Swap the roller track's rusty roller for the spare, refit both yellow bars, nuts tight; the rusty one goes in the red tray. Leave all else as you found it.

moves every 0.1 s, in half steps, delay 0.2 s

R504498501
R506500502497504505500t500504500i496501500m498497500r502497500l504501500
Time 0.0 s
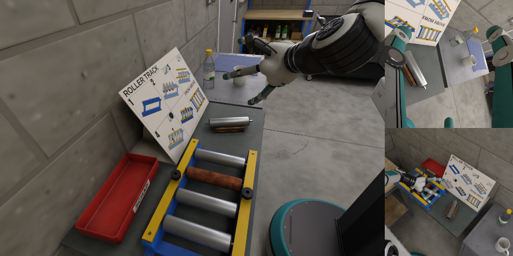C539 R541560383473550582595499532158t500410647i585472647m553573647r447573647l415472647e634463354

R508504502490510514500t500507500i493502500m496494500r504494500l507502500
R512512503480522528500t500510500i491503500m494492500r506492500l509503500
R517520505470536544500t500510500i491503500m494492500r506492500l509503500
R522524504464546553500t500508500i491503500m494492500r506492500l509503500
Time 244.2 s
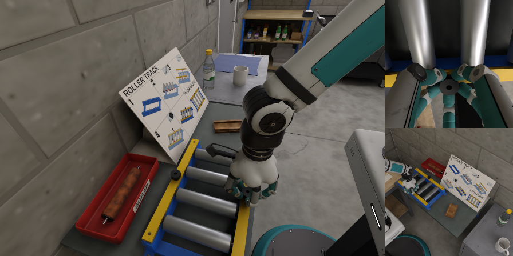C539 R529613319500600500597500525026t500479646i520494647m512517647r487517647l481494647e600477319

R504498501500420500500m501500500r500501500l500500499
R501498502500402500500t500497499i502498499m502502499r499502499l497499499
R501500502500398500500i502499499r499502500
R501498502500396500500t500498500
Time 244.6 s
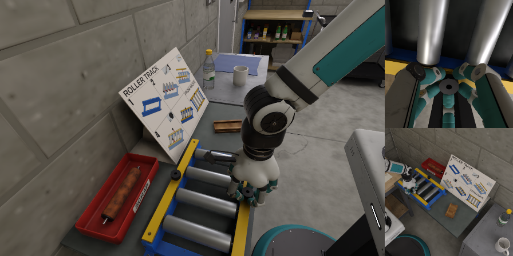C539 R529613319500600500578500562029t500478646i522493647m513519647r487518647l479493647e600477319

R502498501500394500500m501501500r499501500l498499500
R502498501500394500500
R504500501500394500500i501500501
R502498501500394500500
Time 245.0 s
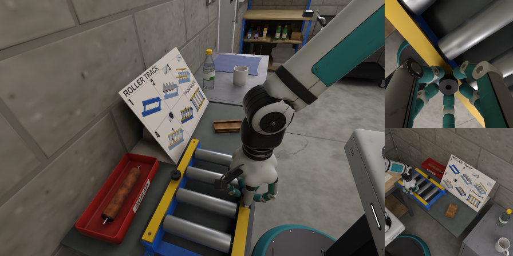C539 R529613319500600500511500599033t500475646i523492646m515520646r486519646l477492646e600477319

R502498501500394500500r500501500
R501498502500394500500
R501500502500394500500
R501498502500394500500
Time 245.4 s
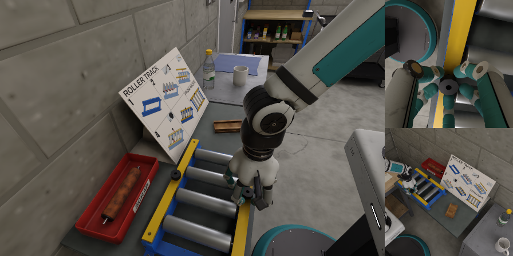C539 R529613319500600500437500578034t500475646i524492647m515520646r485520646l476492646e600477319

R502498501500394500500
R504498501500394500500
R504498501500394500500
R501498502500396500500
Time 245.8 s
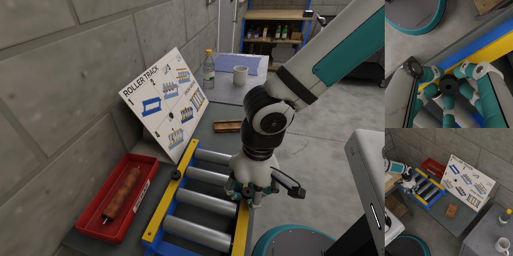C539 R529613319500600500401500510034t500475646i524492647m515520646r485521646l476492646e600477319

R501500502500396500500
R502500501500394500500
R502498501500394500500
R502498501500394500500
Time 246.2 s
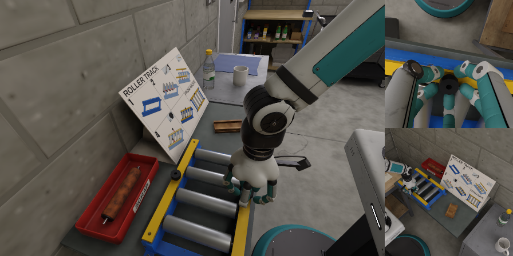C539 R529613319500600500417500445034t500475646i524492647m515520646r485521646l476492646e600477319

R501498502500394500500
R501498502500394500500
R502498501500394500500
R504498501500394500500
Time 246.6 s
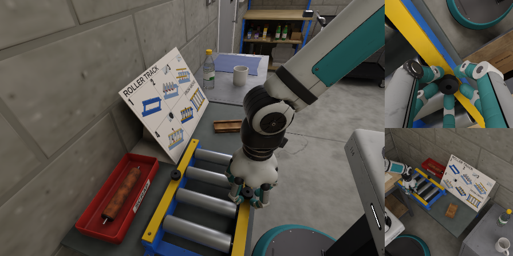C539 R529613319500600500491500400034t500475646i524492647m515520646r485521646l476492646e600477319

R504498501500394500500
R503500503500398500500
R501500502499430502500
R502498501499472502500
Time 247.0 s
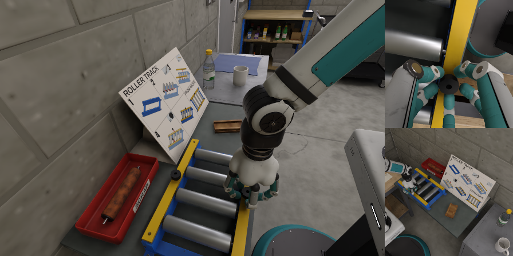C539 R529613319500600500556500417034t500475646i524492647m515520646r485521646l476492646e600477319

hold
R502498501500500500500
Ri498501500
R501498502500502500500t500503501i495502500m498497501r502497501l503501501
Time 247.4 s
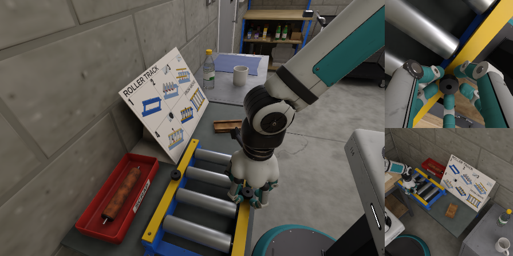C539 R529613319500600500579500439034t500475646i524492647m515520646r485521646l476492646e600477319

R501498502500504500500t500504501i495502500l504501501
R501498502500506500500t500505500i494502499m497496500r503496500l505502500
R502500501500510500500t500506500i499500500m497495500r503495500l506502500
R502500501500538500500t500502499i496501498m498497498r502496498l503501498
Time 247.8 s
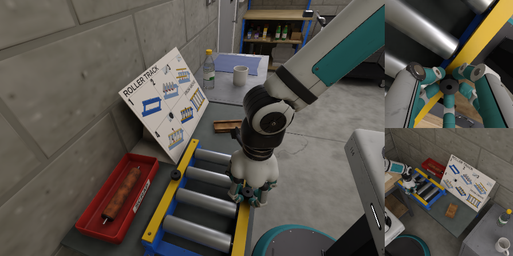C539 R529613319500600500578500437028t500479647i521494647m513518647r487518647l479493647e600477319

R504500501500574500500t500507496i489504494m493492494r506491494l509503494
R504500501500596500500t500512493i482506490m489487490r510486490l515505491
R502498501500604500500t500513493i481507489m488486490r511485490l517505491
R502498501500606500500
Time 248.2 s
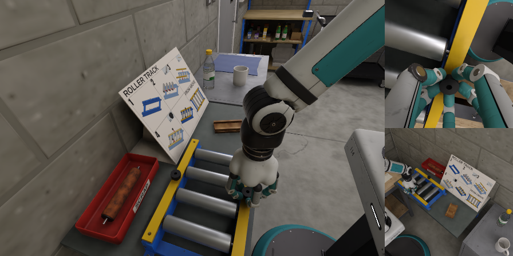C539 R529613319500600500541500409024t500480647i519494647m512516646r488516646l481494646e600477319

R502498501500606500500l516505491
R504498501499606502500
R502498501499606502500
R502498501500606500500
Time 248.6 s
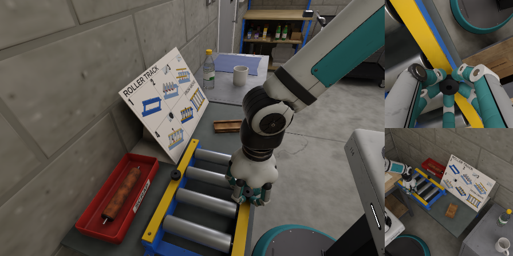C539 R529613319500600500464500407024t500480646i519494646m512516646r488516646l482494646e600477319

R502498501498606499500
R502498501500606500500
R502498501500606500500
R502498501499606502500
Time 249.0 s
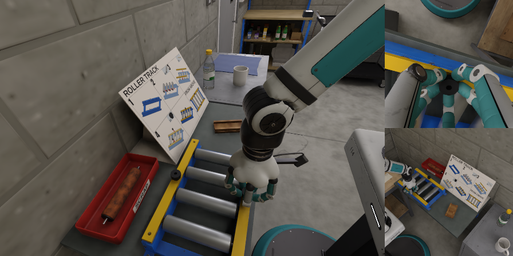C539 R529613320500600500413500451024t500480646i519494646m512516646r488516646l482494646e600477319

R502498501499606502500
R502498501500606500500
R502498501500606500500i482505490r512487490l516504491
R502498501500606500500
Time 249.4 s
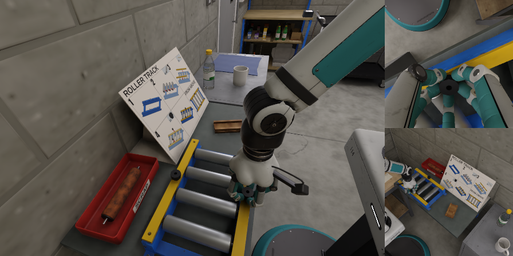C539 R529613319500600500404500528024t500480646i519494646m512516646r488516646l482494646e600477319

R502498501499606502500
R502498501499606502500
R502498501500606500500
R501498502500606500500
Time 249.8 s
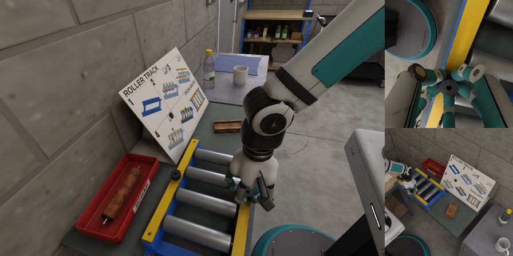C539 R529613319500600500452500588024t500480646i519494646m512516646r488517646l482494646e600477319

R501498502500606500500
R502498501499606502500
R501498502499606502500
R501498502500606500500
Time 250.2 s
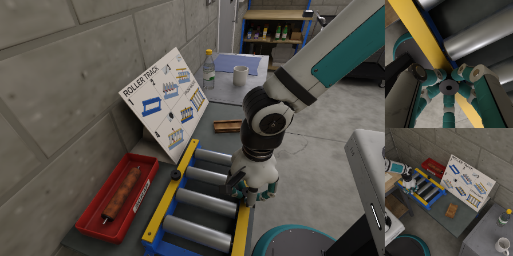C539 R529613319500600500538500593024t500480646i519494646m512516646r488517646l482494646e600477319

R501498502500606500500
R501498502500604500500
R502498501500578500500
R502498501500536500500
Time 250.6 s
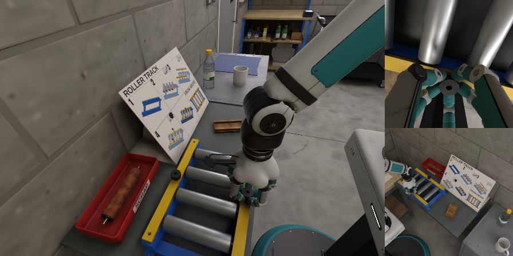C539 R529613319500600500592500539024t500480646i519494646m512516646r488517646l482494646e600477319

Rt500511494i484505492m491489493r510489492l513503493
Rt500509495i487504493m492491494r508491494l511502495
R501498502500500500500l510502495
Rt500504498i494502497m496496497r504496497l505501497
R501498502500496500500t500500501i499500500m500499500r500499500l501500500
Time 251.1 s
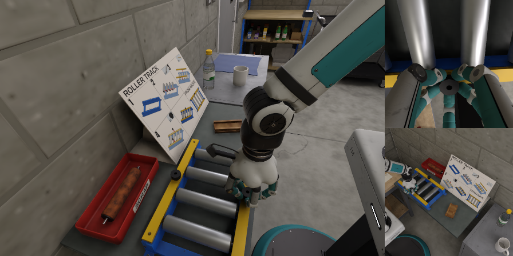C539 R529613319500600500597500523024t500480646i519494647m512516646r488517646l481494646e600477319

R504498501500494500500t500499500i501500500m501500500r500500499l500500499
R504498501500492500500r500500499l500500499
R501498502500468500500t500499499i500500499m500500499r500501499l500500499
R501498502500432500500t500499499i501499499m501501499l499500500
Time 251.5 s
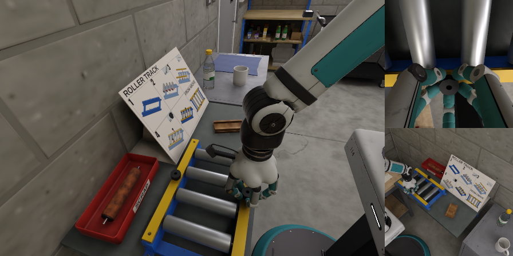C539 R529613319500600500597500526028t500478647i521494647m513517647r487518646l480493646e600477319

R502498501500408500500t500497500i503498500m502503500r499503500l497499500
R504498501500398500500m502503500l497500500
R502498501498396499500m501501500r499501500
R501500502498394499500
